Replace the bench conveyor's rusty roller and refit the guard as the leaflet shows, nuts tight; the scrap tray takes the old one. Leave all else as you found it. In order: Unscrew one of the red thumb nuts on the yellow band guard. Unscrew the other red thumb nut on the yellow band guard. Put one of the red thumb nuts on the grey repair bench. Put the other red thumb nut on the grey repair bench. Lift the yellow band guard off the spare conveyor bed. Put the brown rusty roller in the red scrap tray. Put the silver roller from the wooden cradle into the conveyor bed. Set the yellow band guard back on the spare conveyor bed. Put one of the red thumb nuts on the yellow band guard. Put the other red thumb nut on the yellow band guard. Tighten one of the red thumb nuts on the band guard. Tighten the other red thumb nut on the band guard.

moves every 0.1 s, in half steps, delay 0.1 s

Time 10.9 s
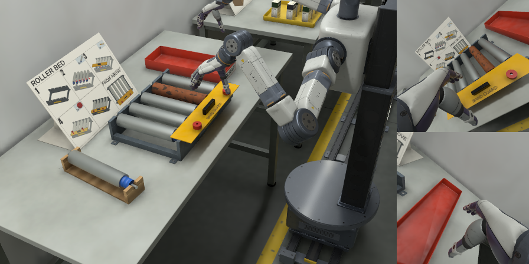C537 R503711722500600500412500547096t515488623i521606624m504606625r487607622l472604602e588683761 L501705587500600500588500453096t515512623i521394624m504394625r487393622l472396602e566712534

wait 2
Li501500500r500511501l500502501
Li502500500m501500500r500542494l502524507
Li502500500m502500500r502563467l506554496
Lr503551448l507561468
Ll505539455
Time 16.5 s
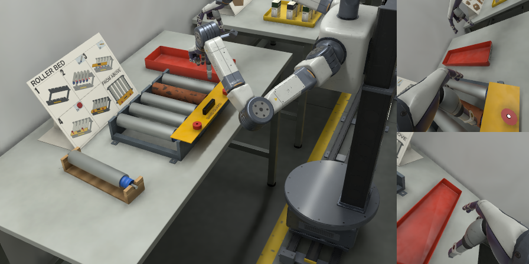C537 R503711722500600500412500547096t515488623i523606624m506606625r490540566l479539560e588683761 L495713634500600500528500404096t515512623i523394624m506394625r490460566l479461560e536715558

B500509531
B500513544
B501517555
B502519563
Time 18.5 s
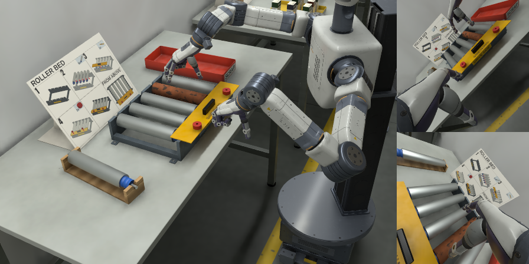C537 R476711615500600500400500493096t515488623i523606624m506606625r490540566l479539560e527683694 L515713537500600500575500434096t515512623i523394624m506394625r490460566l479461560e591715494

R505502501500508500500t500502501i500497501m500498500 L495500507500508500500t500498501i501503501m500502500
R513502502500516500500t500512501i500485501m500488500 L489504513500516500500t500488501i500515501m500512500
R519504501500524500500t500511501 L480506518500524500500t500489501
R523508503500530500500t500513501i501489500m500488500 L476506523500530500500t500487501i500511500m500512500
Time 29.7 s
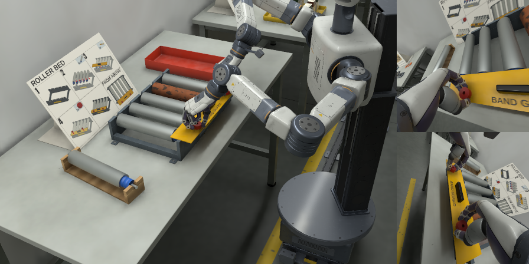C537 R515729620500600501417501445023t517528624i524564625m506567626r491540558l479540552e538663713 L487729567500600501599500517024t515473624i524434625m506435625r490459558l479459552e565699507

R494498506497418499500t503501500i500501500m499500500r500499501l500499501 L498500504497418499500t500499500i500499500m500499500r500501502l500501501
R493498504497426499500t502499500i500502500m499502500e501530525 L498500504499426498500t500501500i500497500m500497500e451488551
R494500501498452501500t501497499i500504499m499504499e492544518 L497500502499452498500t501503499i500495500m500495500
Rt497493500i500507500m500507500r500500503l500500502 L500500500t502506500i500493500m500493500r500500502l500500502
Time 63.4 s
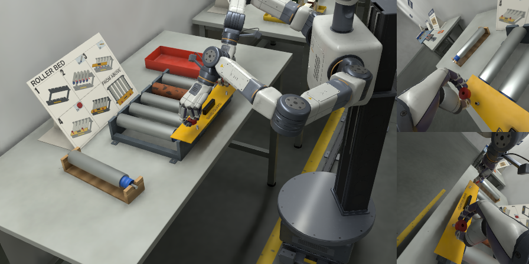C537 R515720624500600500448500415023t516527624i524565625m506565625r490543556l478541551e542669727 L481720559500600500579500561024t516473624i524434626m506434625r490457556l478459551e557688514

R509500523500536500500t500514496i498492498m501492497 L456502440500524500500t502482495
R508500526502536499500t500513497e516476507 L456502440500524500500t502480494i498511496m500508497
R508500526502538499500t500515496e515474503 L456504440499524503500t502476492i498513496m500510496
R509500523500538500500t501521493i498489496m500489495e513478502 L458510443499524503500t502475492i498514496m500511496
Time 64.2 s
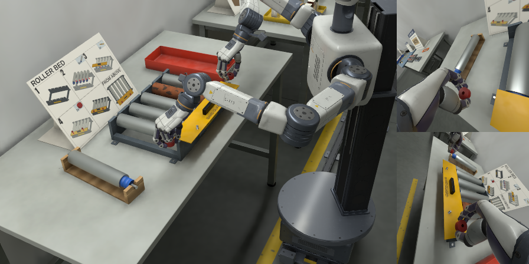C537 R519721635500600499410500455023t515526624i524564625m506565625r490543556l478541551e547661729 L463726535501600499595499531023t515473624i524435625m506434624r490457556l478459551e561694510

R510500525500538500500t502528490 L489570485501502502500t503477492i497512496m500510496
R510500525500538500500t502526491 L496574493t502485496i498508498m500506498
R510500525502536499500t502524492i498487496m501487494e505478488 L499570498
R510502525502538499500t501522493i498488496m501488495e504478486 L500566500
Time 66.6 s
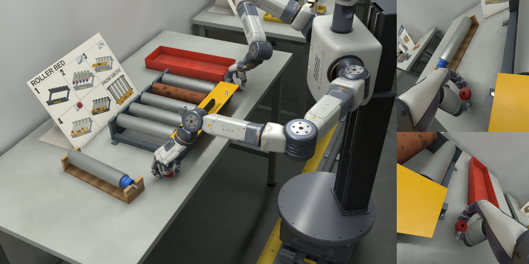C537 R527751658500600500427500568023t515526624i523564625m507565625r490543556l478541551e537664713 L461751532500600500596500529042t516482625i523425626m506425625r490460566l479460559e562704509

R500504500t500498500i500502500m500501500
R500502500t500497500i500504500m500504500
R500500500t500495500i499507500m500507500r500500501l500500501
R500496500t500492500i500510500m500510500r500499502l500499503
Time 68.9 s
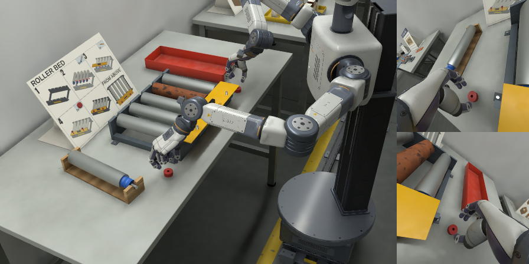C537 R527735658500600499427500568040t515519624i524574625m506574625r490540566l479539560e543657716 L461739532500600500596500529042t515482625i523425626m506425625r490460566l479461560e562701509

R471426443497494502500t500504500i500495500m500495500 L511430491t500507500i500493500m500493501e509470495
R460454419493490504500i500499500m500499500 L522436485500502500500m500493500
R454480404491486505500t501516496i499493498m500493497r500500499l500501498 L533444474499506498500
R452494401492486507500t500502500i500499500m500499500r500501500l500501500 L543454466500508500500
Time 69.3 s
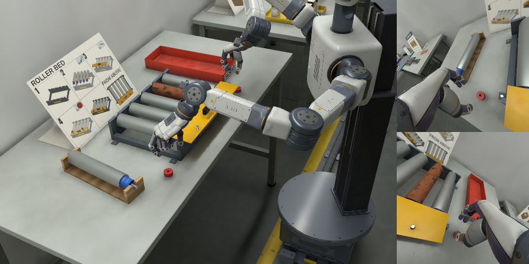C537 R521721644498600496423501564030t515524624i524569625m506569625r490540566l479539560e545650711 L465724530500600499596500528054t515488625i524419626m506418626r490460566l479461560e563694508

R451500399491488508500t501514496i499492498m500492498r500500498l500500499 L552466463500510500500
R450502402491488508500t499494502i501502501m500502502r500500501l500500501e479508427 L558478460500510500500
R449502400490488506500 L559484459500510500500
R450502402492488507500t499491502 L559486459500510500500
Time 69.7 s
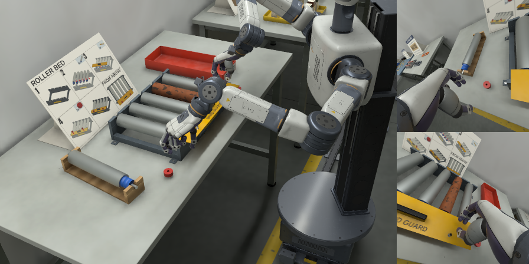C537 R509721620494599489417502556022t515529624i524566625m506567625r490540566l479539559e539652691 L478717521500600499598501521056t515488625i523418626m506417625r490460566l479461560e577693499

R451502404492488507500m500502500 L559486459501510497500
R453500407491488508500 L558486460502508499500
R461502421491490505500 L551486464500508500500
R471502443493492504500 L541490472500508500500
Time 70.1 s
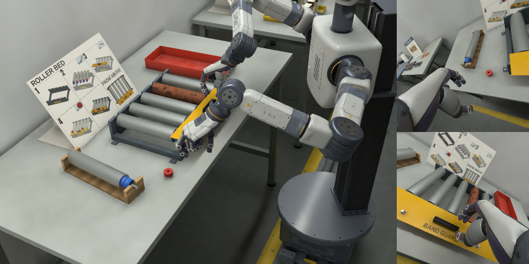C537 R499721600492598483413501549028t515525624i524568625m506568625r490540566l479539560e536657677 L490714512500600499599500514056t515489625i523418626m506417625r490460566l479461560e589694493

R482502469 L525492483
L510498494
hold
R500500500
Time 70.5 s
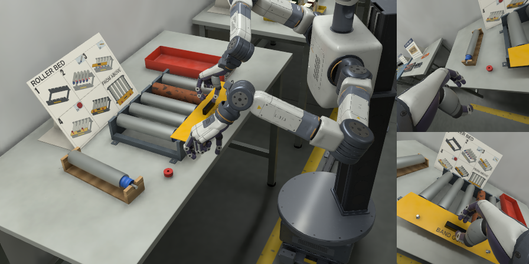C537 R497721596491598481412501547028t515525624i524568625m506568625r490540566l479539560e536658674 L494713510500600499599500512056t515489625i523418626m506417625r490460566l479461560e592694492

hold
R500514500501500502500
R500532500
R500540500501500502500e483534498
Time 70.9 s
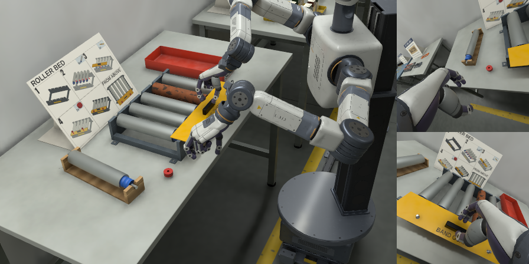C537 R497724596491598482412500547028t515525624i524568625m506568625r490540566l479539560e535660673 L494713510500600499599500512056t515489625i523418626m506417625r490460566l479461560e592694492

R499536498e482536501
R499524498e491520501
Re497506499
hold
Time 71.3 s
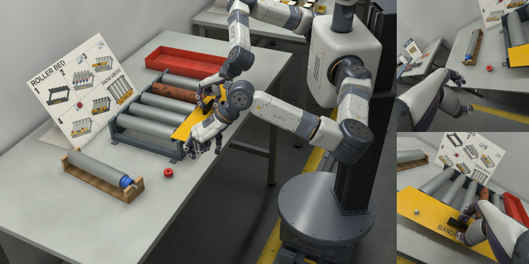C537 R497729595490598482412500547028t515525624i524568625m506568625r490540566l479539560e533665673 L493713510500600499599500512056t515489625i523418626m506417625r490460566l479461560e592694492

Rt500503500i500498500m500498500
Rt500505500i500496500m500495500
Ri500496500
Rt500504500i500495500m500495500
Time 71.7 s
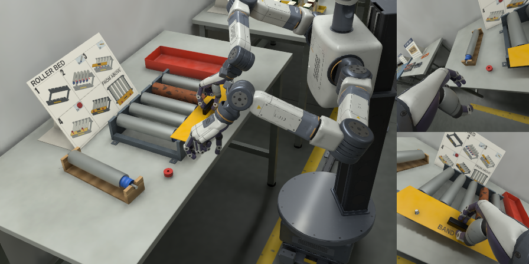C537 R497729595490598482412500547022t515529624i524565625m506565625r490540566l479539560e533665673 L493713510500600499599500512056t515489625i523418626m506417625r490460566l479461560e592694492

Rt500504500i500495500m500495500
Ri500495500m500495500
Rt500504500i500495500m500495500
Rt500499500i500495500m500495500
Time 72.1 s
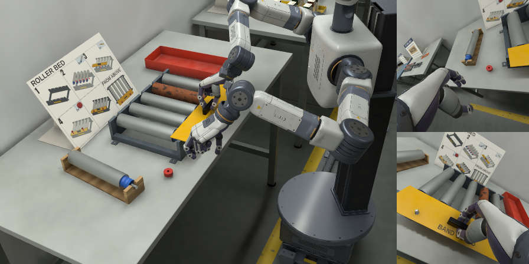C537 R497729595490598482412500547012t515532624i524559626m507559626r490540566l479539560e533665673 L494713510500600499599500512056t515489625i523418626m506417625r490460566l479461560e592694492

Rt500504499i499498499m500498499
Rt501511496i498496498m499496497r500500497l500500498
Rt502518494i498494497m499494496
Rt502518494r500500497l501500497
Rt502516495i499493498m500493497r500500497
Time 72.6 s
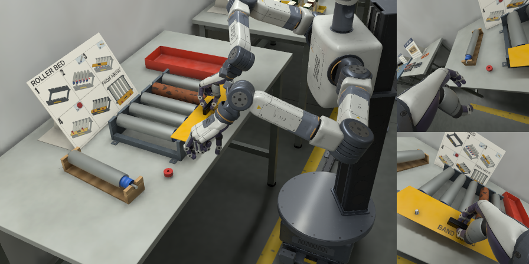C537 R497729595490598482412500547009t515534624i523558625m506558625r490540563l479539558e533665673 L494713510500600499599500512056t515489625i523418626m506417625r490460566l479461560e592694492

Rr500500497l501501498
Rr500500497l500500498
Rr500500497l500500498
R500490500
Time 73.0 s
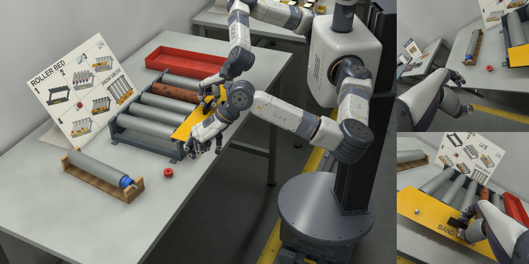C537 R497729595490598482412500547009t515534624i524558625m507558625r490540560l479540555e533665673 L494713510500600499599500512056t515489625i523418626m506417625r490460566l479461560e592694492

R500478500r500501497l500501498
R500470500
R501464502
R501464502i499492497r499501499l500501498
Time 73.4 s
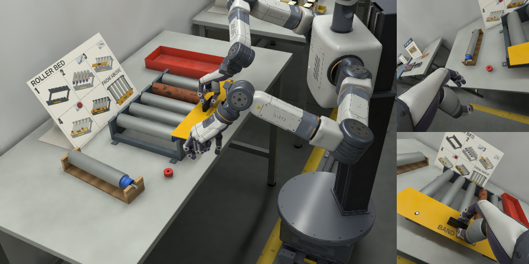C537 R497724595490598482412500547009t515534624i524558626m507559625r490541557l479541553e534662674 L493713510500600499599500512056t515489625i523418626m506417625r490460566l479461560e592694492

R500468500
R500480500
Rr500501499
hold
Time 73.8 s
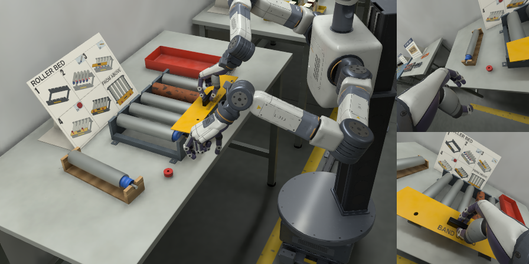C537 R497720595490598482412500547009t515534624i524558625m507559625r490542557l478541551e535660674 L493713510500600499599500512056t515489625i523418626m506417625r490460566l479461560e592694492

hold
B500500498
B500500491
B500500479
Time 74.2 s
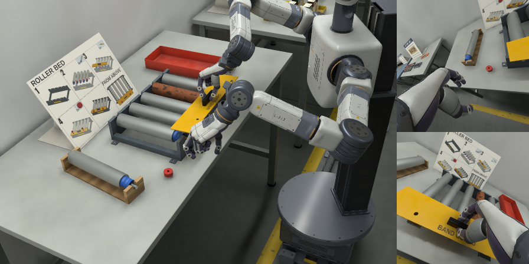C537 R497720597490598482412500548009t515534624i524558625m507559625r490542556l478541551e535660675 L492713511500600499599500511056t515489625i523418626m506417625r490460566l479461560e591694493

B500500466
B500500454
B500500443
B500500435
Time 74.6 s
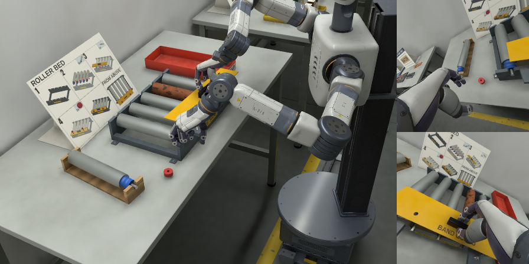C537 R493720615488598483419500559009t515534624i524558625m507559625r490542556l478541551e542660688 L477713531500600499600500498056t515489625i523418626m506417625r490460566l479461560e573694499

B500500430
B500500428
B500500427
B500500427
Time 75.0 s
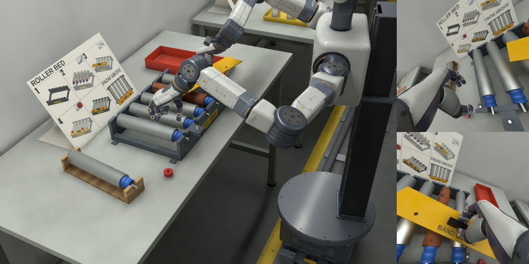C537 R493720646484598486434500576009t515534624i524558625m507559625r490542556l478541551e557660706 L459713567500600499597500476056t515489625i523418626m506417625r490460566l479461560e545694515

B500500432
B500500440
B500500449
B500500458
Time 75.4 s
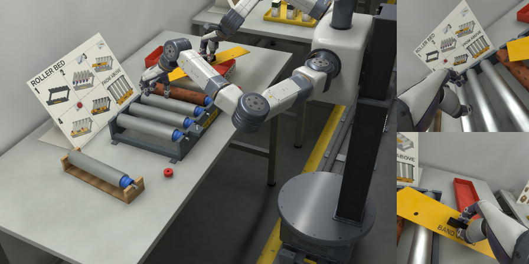C537 R498720670482598489448500586009t515534624i524558625m507559625r490542556l478541551e569660716 L451713598500600499591500459056t515489625i523418626m506417625r490460566l479461560e529694530

B500500471
B500500484
hold
hold
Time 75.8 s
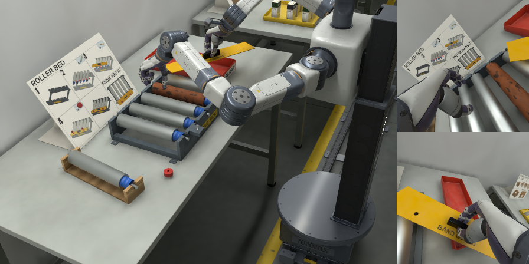C537 R501720680481598491455500589009t515534624i524558625m507559625r490542556l478541551e578660722 L449713612500600499588500452056t515489625i523418626m506417625r490460566l479461560e519694540

hold
hold
hold
hold
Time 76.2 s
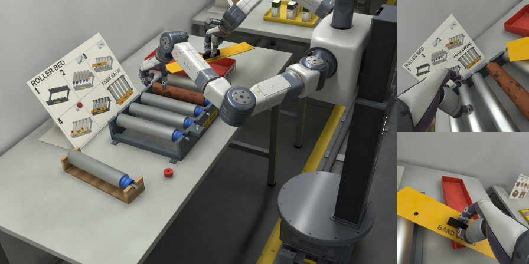C537 R501720679481598491455500589009t515534624i524558625m507559625r490542556l478541551e577660722 L449713612500600499588500453056t515489625i523418626m506417625r490460566l479461560e520694540

hold
R507498517500508500500 L504502502499506503500
R515498538500516500500 L508504507499514505500
R525498559500524500500 L514506513498524508500
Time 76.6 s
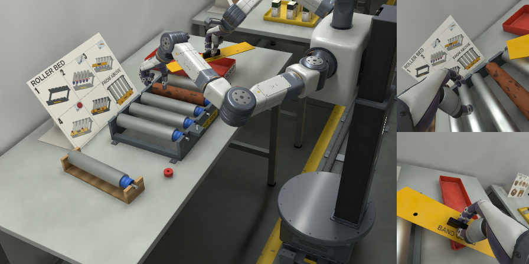C537 R502720683481598492460500592009t515534624i524558625m507559625r490542556l478541551e578660724 L450714612498600499586502448056t515489625i523418626m506417625r490460566l479461560e520694539

R531498574500532500500 L516506516497530511500
R535498584500536500500 L518508515495532512500
R536498586500538500500 L518510515497534511500
R535498588500538500500 L518510515498536513500
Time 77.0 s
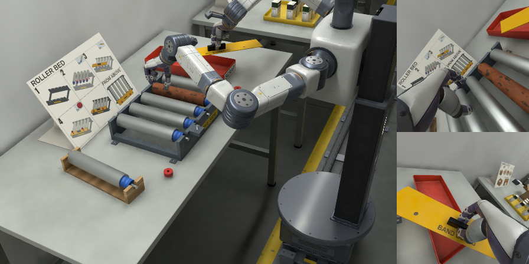C537 R508720698479598496481500598009t515534624i524558625m507559625r490542556l478541551e582660730 L453715615490599497573506432056t515489625i523418626m506417625r490460566l479461560e521695538

R534498587500538500500 L518508515498534513500
R536498586502538499500 L518510515495534512500
R537498587502538499500 L518510515495534512500
R534498587499538498500e530496529 L519510517498536513500
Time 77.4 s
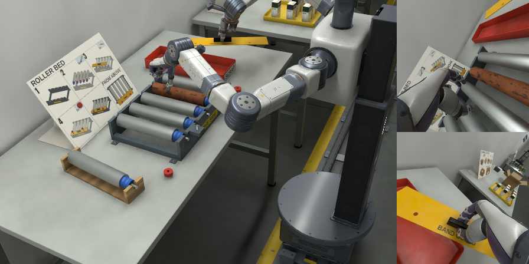C537 R516720717479598502510500600009t515534624i524558625m507559625r490542556l478541551e589660738 L456717619480598499552509415056t515489625i523418626m506417625r490460566l479461560e523697536

R533500585499536498500e530482515 L519510517498536513500
R533498580502536499500e529482513 L518510515497534511500
R530496575502534499500e524496518 L517510513497534511500
R524498562500528500500e517504518 L517510513495534512500
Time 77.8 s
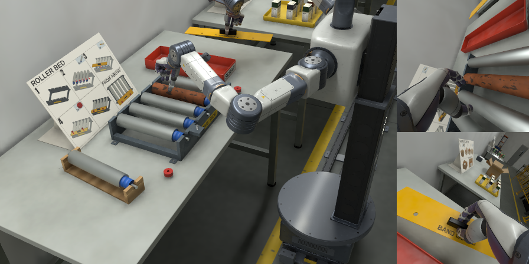C537 R524720738481598508539500592009t515534624i524558625m507559625r490542556l478541551e596658744 L460720623470595503524511404056t515489625i523418626m506417625r490460566l479461560e524698534

R518500543500518500500 L518510515495534512500
R509498523502510499500 L518510515497534511500
L518510515498534513500
L517510513498534513500
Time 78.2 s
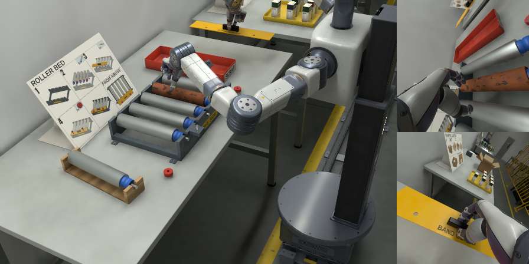C537 R526720744482598510547500588009t515534624i524558625m507559625r490542556l478541551e598658746 L463721626464593508501509400056t515489625i523418626m506417625r490460566l479461560e524699534

R501498497 L517510513497534511500
L518510515495536512500
L518510515495534512500
L517510513497534511500e492498507
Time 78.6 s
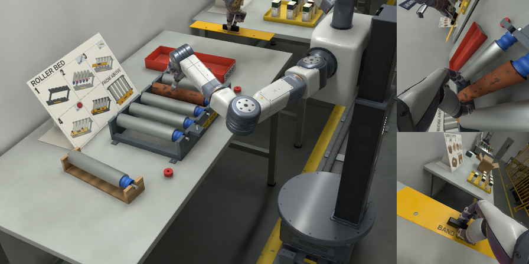C537 R526720744482598510547500588009t515534624i524558625m507559625r490542556l478541551e598658746 L467724630458589517472505404056t515489625i523418626m506417625r490460566l479461560e523700535

L514510513497530511500e494496506
L510506510498524508500
L508504507499518505500
L505502504499510503500
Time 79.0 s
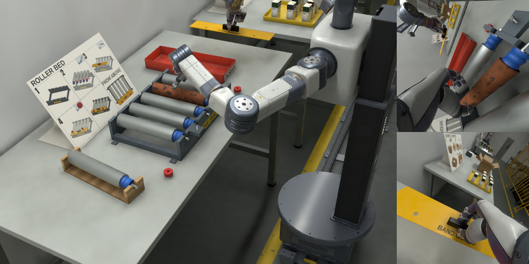C537 R526720744482598510547500588009t515534624i524558625m507559625r490542556l478541551e598658746 L469725632456587523455501411056t515489625i523418626m506417625r490460566l479461560e522700536

hold
L501500497
L501500497
hold
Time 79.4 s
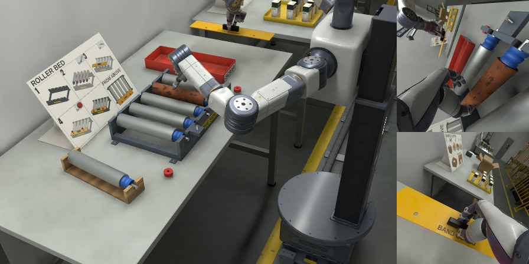C537 R526720744482598510547500588009t515534624i524558625m507559625r490542556l478541551e598658746 L469725633456587524453500412056t515489625i523418626m506417625r490460566l479461560e522700537

hold
Rt502514496i498492497m499491496r500501500 L500520500
L501540502
L502550499
L502548499
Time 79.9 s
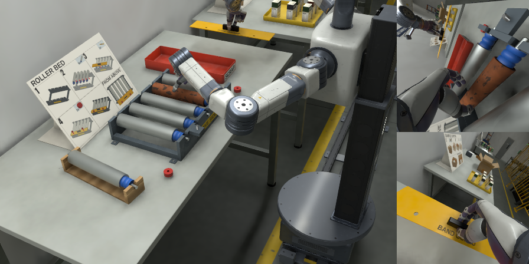C537 R526720744482598510547500588009t515534624i524558625m506558625r490543556l478541551e598658746 L469729633456587524453500412056t515489625i523418626m506417625r490460566l479461560e522701536

L500544500
L500536500
L500522500
hold
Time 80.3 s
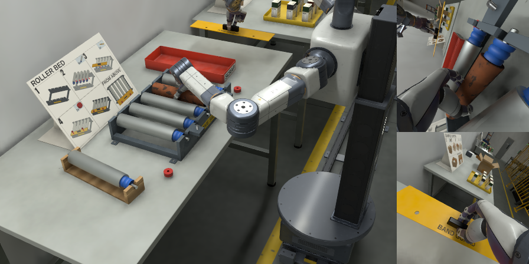C537 R526720744482598510547500588009t515534624i524558625m506558625r490543556l478541551e598658746 L469739633456587524453500412056t515489625i523418626m506417625r490460566l479461560e523703536

hold
Lt500493500i500506500m500506500
Lt500487500i500512500m500512500
Lt500487500i500512500m500512500
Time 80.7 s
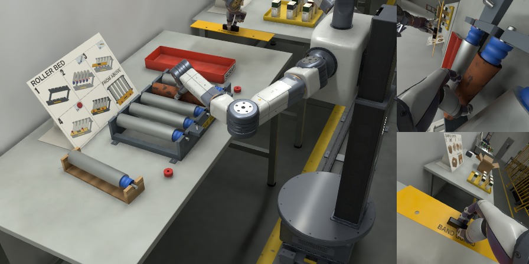C537 R526720744482598510547500588009t515534624i524558625m506558625r490543556l478541551e598658746 L470740633456587524453500412049t515485625i524421626m506420625r490460566l479461560e523703535

Lt501492499i500504499m500503499
Lt503471492i499512497m500512496r500500498l500499498
Lt505452480i498521493m499521491r500500497l501500497
Lt506448476i497525492m499525490l501499497
Lt506447475i497528491m499528489r500500497l501499497
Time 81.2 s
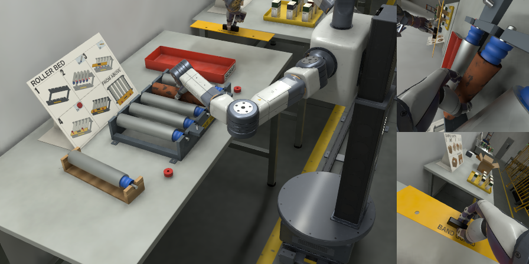C537 R526720744482598510547500588009t515534624i524558625m506558625r490543556l478541551e598658746 L469740633456587524453500412041t515481625i524426625m506424625r490460564l479461557e523703535

Lt506448475r500500497
Ll500500498
Lm499528489r500500497l500500498
L502496499
L502480499i496528491r500499497l500499498
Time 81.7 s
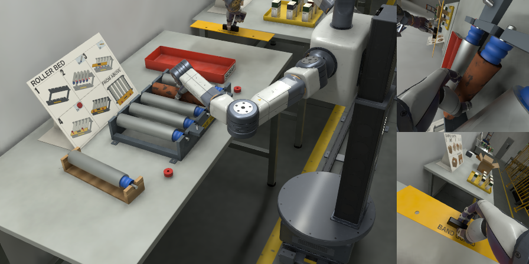C537 R526720744482598510547500588009t515534624i524558625m506558625r490543556l478541551e598658746 L469740633456587524453500412041t515481625i525426625m507424625r490460560l479460554e523703535

L502462499
Rt501515495m500493497 L501444502t505449475l500499498
L505434501t505451477i497527492m499527490r500499499
L507422508t504452478i497526492m499526490l500499499
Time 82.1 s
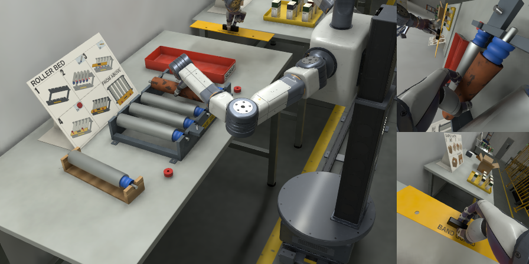C537 R526720744482598510547500588009t515534624i524558625m507558625r490543556l478541551e598658746 L469733633456587524453500412041t516481625i524426625m507424625r490459557l478459552e523702536

L511420519t504451477i497527492m499527490r499499499
L523444551t504449476i496528491m498527489r499499499e472484532
L537476580t504449475m498528489e468488544
L543494595r500499499e464496553
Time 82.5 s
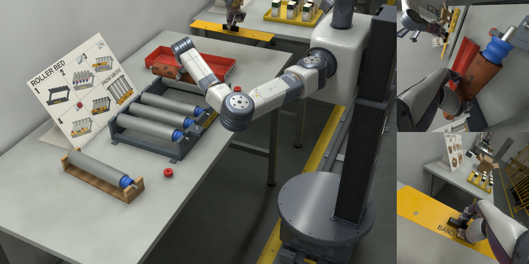C537 R526720744482598510547499588009t515534624i524558625m507558625r490543556l478541551e598658746 L474720643456587524453500412041t516481625i524426625m506424625r490458556l478458551e517699543

L543498598500498500500t504448475e462498561
L542498596i497529491e465494564
L542496593e466494568
L542496593e469494574
